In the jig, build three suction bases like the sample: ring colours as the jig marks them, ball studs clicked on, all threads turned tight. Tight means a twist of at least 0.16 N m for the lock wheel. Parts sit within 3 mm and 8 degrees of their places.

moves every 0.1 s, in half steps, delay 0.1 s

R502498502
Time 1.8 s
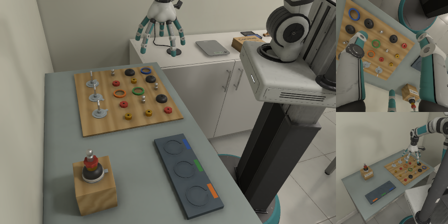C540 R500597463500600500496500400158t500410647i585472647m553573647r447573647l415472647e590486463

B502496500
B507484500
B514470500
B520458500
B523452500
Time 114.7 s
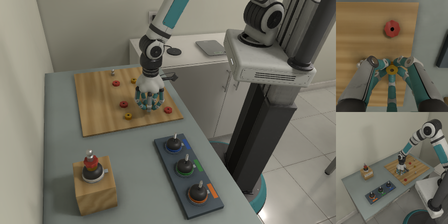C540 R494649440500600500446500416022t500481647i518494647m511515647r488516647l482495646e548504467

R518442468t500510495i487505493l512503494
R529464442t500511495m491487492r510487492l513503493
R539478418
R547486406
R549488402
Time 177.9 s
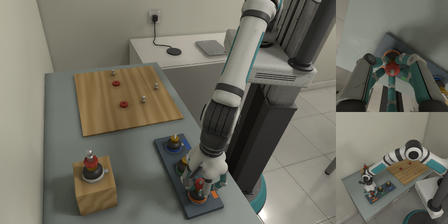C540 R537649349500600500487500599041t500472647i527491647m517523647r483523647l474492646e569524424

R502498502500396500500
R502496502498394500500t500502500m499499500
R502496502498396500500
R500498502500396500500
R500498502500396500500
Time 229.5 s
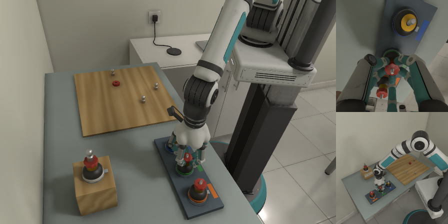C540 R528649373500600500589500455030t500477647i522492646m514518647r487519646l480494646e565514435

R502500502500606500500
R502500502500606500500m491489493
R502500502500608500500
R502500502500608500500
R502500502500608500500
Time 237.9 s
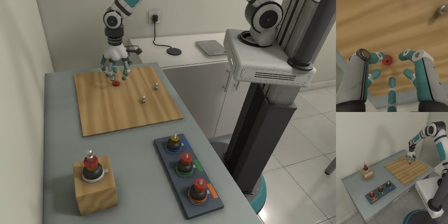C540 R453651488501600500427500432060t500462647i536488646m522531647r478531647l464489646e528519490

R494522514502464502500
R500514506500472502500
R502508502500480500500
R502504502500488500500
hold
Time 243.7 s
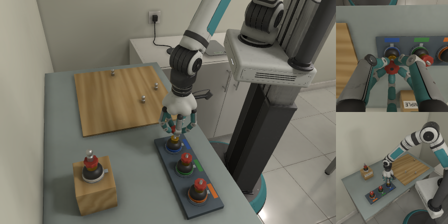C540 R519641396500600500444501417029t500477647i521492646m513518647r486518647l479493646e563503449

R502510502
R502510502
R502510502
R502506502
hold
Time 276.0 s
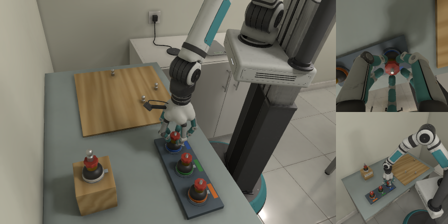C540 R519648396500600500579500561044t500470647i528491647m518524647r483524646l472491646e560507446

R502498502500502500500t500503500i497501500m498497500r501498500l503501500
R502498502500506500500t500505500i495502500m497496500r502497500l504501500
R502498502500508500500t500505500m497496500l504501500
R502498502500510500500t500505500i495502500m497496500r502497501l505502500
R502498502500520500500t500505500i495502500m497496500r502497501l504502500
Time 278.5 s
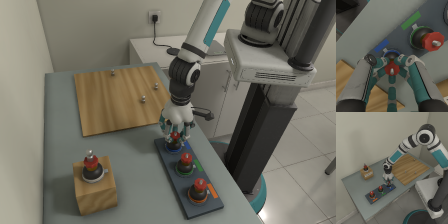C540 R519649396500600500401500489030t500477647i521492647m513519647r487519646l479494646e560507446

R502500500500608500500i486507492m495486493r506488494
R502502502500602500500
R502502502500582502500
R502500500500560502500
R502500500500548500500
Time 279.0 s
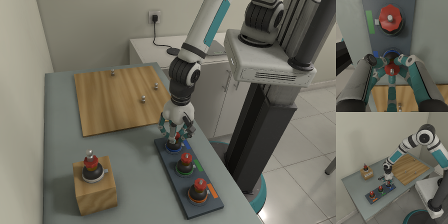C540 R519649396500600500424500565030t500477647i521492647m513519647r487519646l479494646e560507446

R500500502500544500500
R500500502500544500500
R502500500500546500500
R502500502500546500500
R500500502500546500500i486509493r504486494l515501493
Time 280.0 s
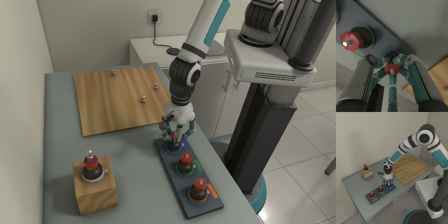C540 R519649396500600500497500600030t500478646i520489647m516516647r488520646l479497646e560507446

R502498502500500500500
Ri488516492m487491493r505488494l516493493
hold
Rr507490494l516493493
hold
Rt500509496i487513492m489490493r508491494l515496493
R502498502t500504498i494505497m494495497r504496498l507498497
R502496502t500499500i499500500m499500500r499500500l500501500
Ri501500500m500501500l499500500
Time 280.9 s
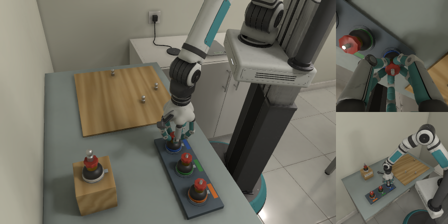C540 R519649396500600501497499600030t500478647i521489647m517518647r485517646l479496646e560507446

R502496502m500501500r499500500
Rt500499500i501501500m500501500r500500499l500499500
R502498502i502501500m501501500r499501500l499498500
Rt500495499i506500499m502504499r497505499l495497499
R502496502t500494500i509500499m502506499r497507500l493495500
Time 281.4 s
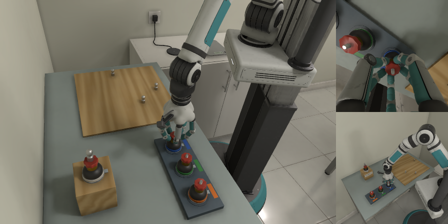C540 R519649396500600501497499600035t500475647i523489647m518520647r483518646l477495646e560507446

R502492502500496500500i507501499m501505499r499506500l494496500
R502484502498488500500i503501500m500503500
R502476502498478500500m499501500
R502468502500470500500t500499500
R500468504500466500500
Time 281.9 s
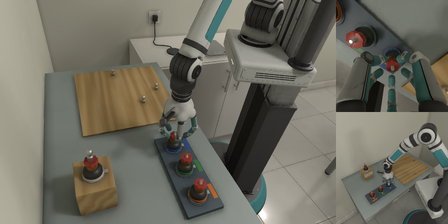C540 R519644396500600500482500598044t500470647i529490646m518524647r482524646l471491646e562504448

R498468504500466500500
R496474512500466500500
R494478516500464500500
R490484524500464500500
R486490532500464500500
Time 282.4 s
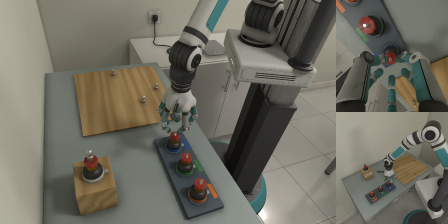C540 R517638399500600500451500587045t500470647i529490646m518525647r482524646l471491646e564501452

R482496540500466500500
R480502544500466500500
R478504546500464500500
R478506548500464500500
R478506548500464500500
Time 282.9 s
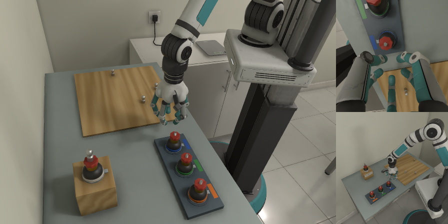C540 R512639411500600500426501567045t500470647i529490646m518525647r482524646l471491646e561500457

R478504548500464500500
R478504548500466500500
R478504548500466502500
R476504546500464502500
R478504546502464500500
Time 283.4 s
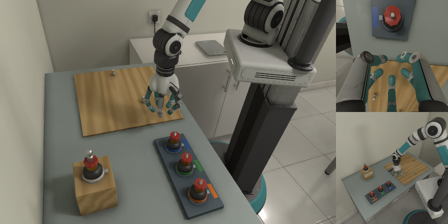C540 R505641423500600499408500539045t500470647i529490646m518525647r482524646l471491646e558499462

R478506548502466500500
R478506548500466500500
R478504548500464500500
R478504548500464502500
R478504548500464502500
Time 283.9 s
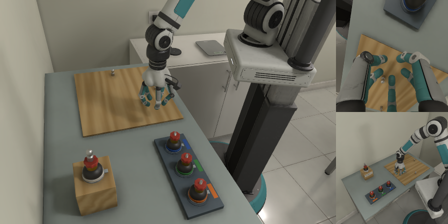C540 R499642435500600500400500507045t500470647i529490646m518525647r482524646l471491646e554500467

R478506548500464500500
R478506548500466500500
R478504548500466500500
R478504546502464500500
R478504546502464502500
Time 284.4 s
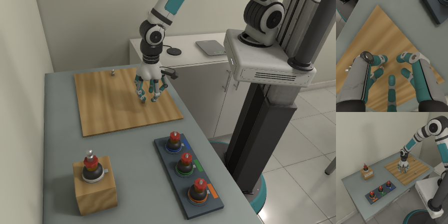C540 R492644448501600500404501474045t500470647i529490646m518525647r482524646l471491646e550501472

R480506544500464502500
R484508540500466500500
R486510534500466500500
R488510526500464500500
R492510520500464500500
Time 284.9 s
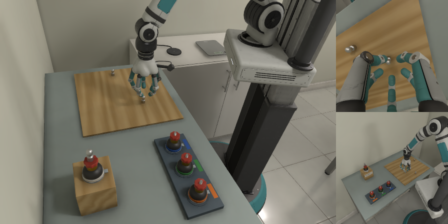C540 R488647457501600500417500444045t500470647i529490646m518525647r482524646l471491646e546503476

R496510512500466502500
R498510508500466502500
R500508506500464500500
R500506504500468500500
R502504502500478500500
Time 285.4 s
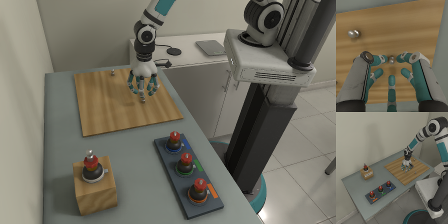C540 R486650459500600500440500420045t500470647i529490646m518525647r482524646l471491646e544504476

R502500502500486500500
R502498502
hold
hold
R502516502t500502500i498501500m499498500r501499500l502500500
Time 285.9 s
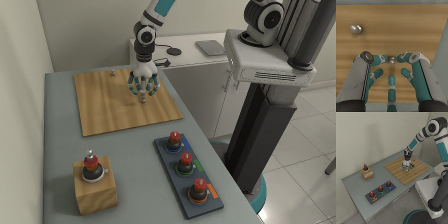C540 R486650459500600500445500417045t500470647i529490646m518525647r482524646l471491646e543505476

R504532502t500505500i496502500m497496500r503497500l504501500
R502538502i496502500
R502534502t500505500i495502500m497496500r503497500l504501500
R502524502t500505500i495502500m497496500r502497500l505501500
R502510502t500505500i495501500m497496500r502497500
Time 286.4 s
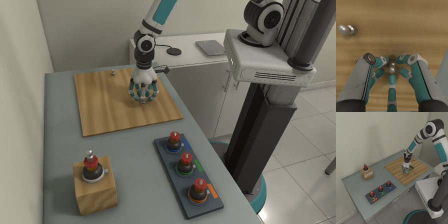C540 R487659459500600500445500417034t500476647i524492647m515520647r485521646l476492646e538510475

R502502502t500505500i495501500m497496500r502497500l505501500
Rt500505500i495501500m497496500r502497500l505502500
Rt500505500i495502500m497496500r502497500l505502500
Rt500505500i495502500m496496500r502497500l505502500
Rt500505500i495502500m496496500r503496500l505502500
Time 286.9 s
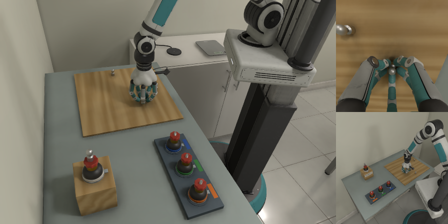C540 R487660459500600500445500417021t500484647i517494647m511514647r488517646l482494647e538510474

Rt500505500i495502500m496495500l505502500
Rt500505500i494502500m497495500r503496500l505502500
Rt500505499i494502499r503496500l505502499
Rt500500499i494502499m500499499r503496500l506502499
Ri499500499r503496500l501500499
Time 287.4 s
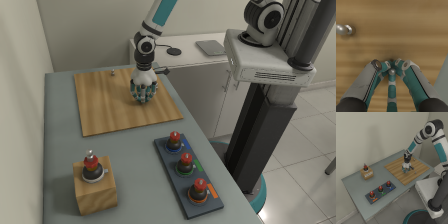C540 R487659459500600500445500417011t500488647i512496648m508512648r491512647l487496647e538510475

Rt500505498i494502497m496493496r502497498l505501497
Rt500511495i486504491m490486491r507490492l514504491
Rt500516492i478507486m486481486r511484487l521507487
Rt500513493i482506489m489485489r509487490l517505490
R502490502i483505489r509488491
R502472502
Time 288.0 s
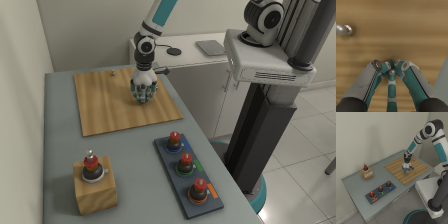C540 R487659459500600500445500417008t500490647i510497647m507510647r492511646l489497646e538510475

R502452502
R504432500
R510430488
R518444466
R527464440t500512493m489485489l516505490
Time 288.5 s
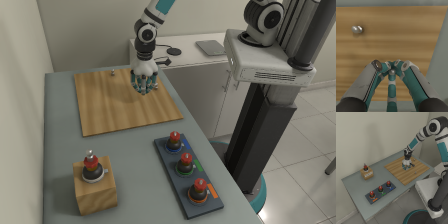C540 R488645457500600500444500417008t500490647i510497647m507510647r492511646l489497646e548501476

R539476420
R545484408
R547486406
R547486406t500513492i483505489m489484488l517506489
R547486406t500515491i481506487m487482486r511486489l519507487
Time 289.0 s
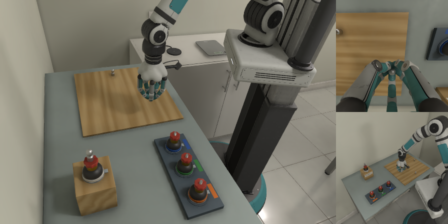C540 R498640434500600501444501417008t500490647i510497647m507510647r492511646l489497646e556499466

R545486404t500513492i483505489m488484488r509488491l517506489
R545486404t500515491i481505487m487482486r510486489l519506488
R547488406t500513492i483505489m488484488r509487491l516506489
R547486406t500514491i481505487m487482486r510486489l519506488
R547486406t500513492i483504489m488484488r509488491l516506490
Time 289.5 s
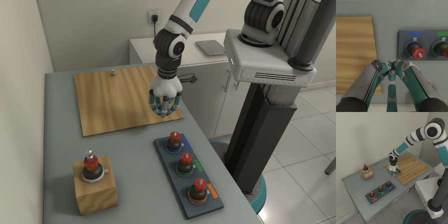C540 R510637408500600501444501417008t500490646i510497647m507510647r492511646l489497646e562500455

R545486404t500515491i481505487m487482486r510486489l518506488
R545486404t500512493i484504490m489484489r509489492l515505491
R545486406
R547486406
R547486406l515506490
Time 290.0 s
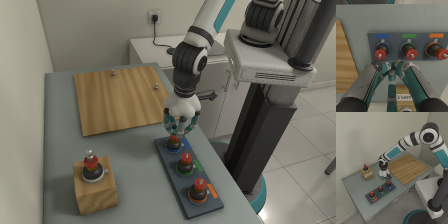C540 R522633381500600501444501417008t500490646i510497647m507510647r492511646l488497647e567505444

R545486406t500513492
R545488406
R543492412
R539502422
R527516444
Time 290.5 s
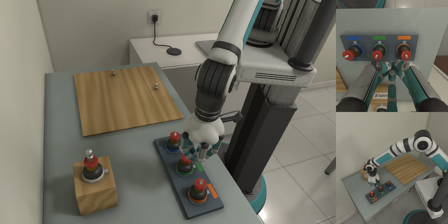C540 R534631356500600501444501417008t500490646i510497647m507510647r492511646l488497646e571513432

R516528468
R508528486m488484488r508489492
R504520496
R502510502t499513492
R500504504t499513492
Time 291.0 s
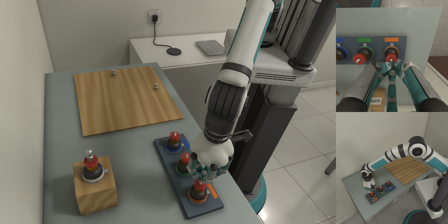C540 R537638349500600500445500417008t500490646i510497647m507510647r492511646l488497646e571518427

hold
hold
hold
R502500504
R502504506
R502506506
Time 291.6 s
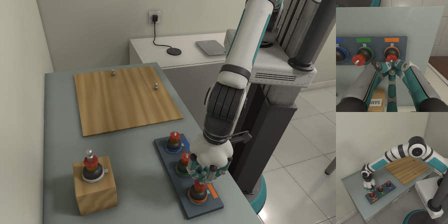C540 R537639349500600500445500417008t500490646i510497647m507510647r492511646l488497646e571518427

R502508504
R502510502
R500510502
R500506502t499513492i484503490m487484487l514506491
Rt499513492
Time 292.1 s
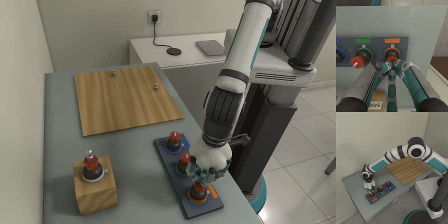C540 R537641350500600500445500417008t500490646i510497647m507510647r492511646l488497646e570520427

R502498502t499513491
Rt499513492r508490493
R502500502
R502506502
R502512502
R502518502
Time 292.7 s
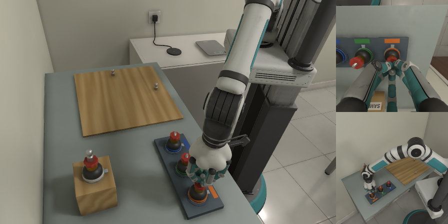C540 R537642350500600500445500417008t500490646i510497647m506510647r492511646l488497646e570520426

R502524504t499515490i483504489m486482485r509488491l517507489
R502530504t500514492i480506486m487481486r512484488l520506487
R502534504t500516490i478507484m486479484r513483486l522506485
hold
Rt500511494i483505490m489484489r509488491l516505490
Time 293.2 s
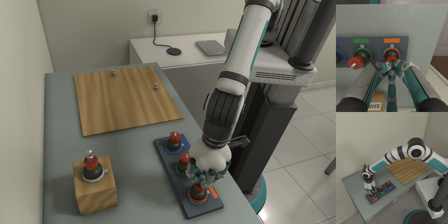C540 R537642349500600499445499417007t500490646i510498646m506510647r492510646l489497646e570521426

Rt500507496i489503494m493489493r506493495l511503494
Rt500505498i492502496m495492496r504495497l508502497
Rt500504498i494502497m496494497r503496498l506502497
R502530506t500502499i498501499m499498499r501499499l502501499
R502524506t500500499i500501500m500500499r501500500l501500500
R502520506i501500500m500500499r500501500l500500499
R502514506t500499500m501500500l499500500
R502510506i501500500m501501500r499501500
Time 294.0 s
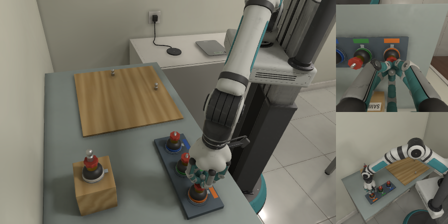C540 R537643349500600500445500417010t500488646i511497647m507511646r491511646l487496646e570521426

R502506504t500497500i502499499m502503500r498503500l497499500
R502504504t500492500i508497499m505506500r495507500l493498500
R502502504t500487500i512496499m507510500r493511500l488496500
Rt500486500i514495500m508510500r491513500l484494500
R500490504t500489500i511496501m506508500r493510501l489496501
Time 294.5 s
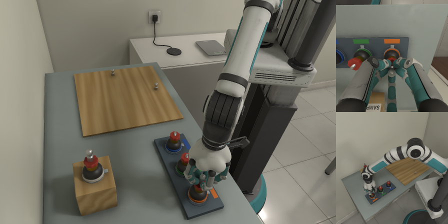C540 R537643349500600500445500417028t500479646i519494646m512517646r486519645l479494646e570521426

R500470504r497505501l495498501
R500452506t500498501i503499501r500500501
R498446516
R494452532
R485472560r501499500
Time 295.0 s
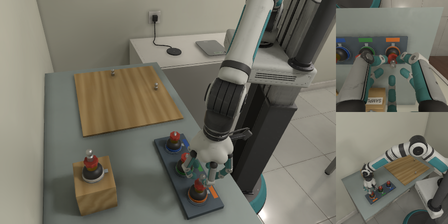C540 R536634352500600500444500417043t500471647i528491647m517523646r482525647l472491647e571514431

R477492588
R471506604
R471510608
R471512610
R471510610
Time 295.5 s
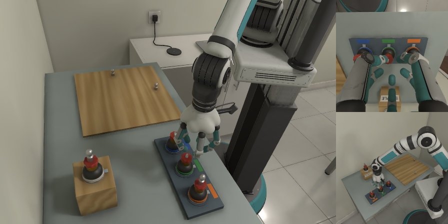C540 R530633376500600500445500417042t500471647i528491647m517524646r483524647l472491647e569503445

R471512612
R471512612
R471512610
R471510610
R473510610
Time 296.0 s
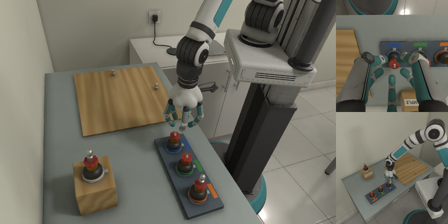C540 R521637406500600500445500417042t500471647i528491647m517524646r483524647l472491647e566497458

R471510610
R471512610
R471512610
R473512610
R471510610
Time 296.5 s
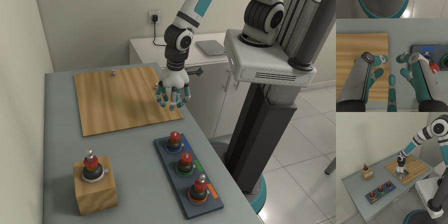C540 R513640435500600499445500417042t500471647i528491647m517524646r483524647l472491647e562495470

R471510610
R471512610
R471512610
R471512610
R473512608
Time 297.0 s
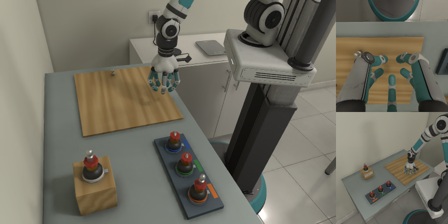C540 R505644465500600499445500417042t500471647i528491647m517524646r483524647l472491647e556495481

R473514600502500502500
R479518578
R487520554
R494518530
R498514512
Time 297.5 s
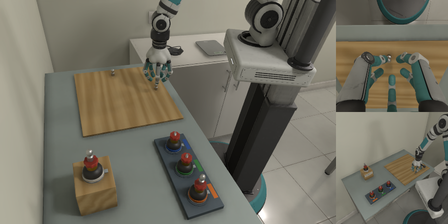C540 R499649485500600500445500417042t500471647i528491647m517524646r483524647l472491647e550498489

hold
hold
hold
R502516502t500503500i498501500m500499500r501499500l502501500
R502534502t500506500i495502500m498496500r503496500l505502500
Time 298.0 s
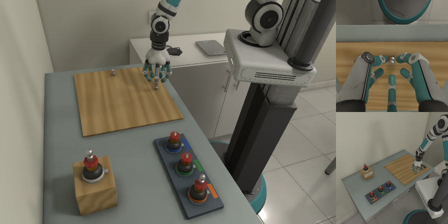C540 R499650486500600500445500417042t500471647i528491647m517524646r483524647l472491647e548499489

R502540502
R502534502t500506500i494502500m497497500r503496500l505501500
R504522502t500506500i494502500m497496500r503496500l505501500
R502512502t500506500i494501500r503496500l505501500
Rt500506500i494502500m497496500r503496500l505502500
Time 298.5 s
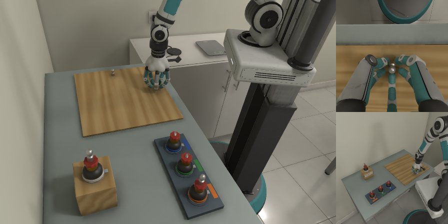C540 R499659486500600500445500417029t500480647i521494647m514519646r487519647l478493647e542504489

Rt500506500i494502500m497496500r503496500l505502500
Rt500506500i494502500m497496500r503496500l505502500
Rt500506499i494502499m497496500r503495500l505502500
Rt500506499i494502499m497496500r503495500l506502500
Rt500506500i494502500m497496500r503495500l506502500
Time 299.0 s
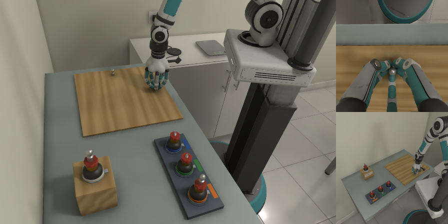C540 R499659486500600500445500417014t500488647i513496647m510514647r490513647l485495647e542504489

Rt500501500i498500500m497496500r501499500l506502500
Rt500500499i499500499m500500499r500500499l507502499
Rm500500499l508502500
Rt500510496i488504494m494491494r508490494l511503493
Rt500516492i479506488m488484489r513483489l519506486
